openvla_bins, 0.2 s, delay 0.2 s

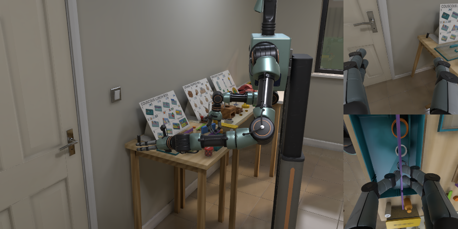R 273 112 2066, -6 94 35, -84 -24 49, 0, tips 0 -7 145, 12 8 146, -12 7 146. L -92 137 1495, -60 9 79, 78 -16 61, 126, tips 0 75 145, 12 -74 147, -12 -74 147. Base. Camera 1661, -1 -95 -30

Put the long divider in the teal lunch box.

128 128 128 128 128 128 1 128 128 128 128 128 128 128 128 128 128 128 128 128 128 128 255 128 128 128 128 128 128 128 128 128 128 128 128
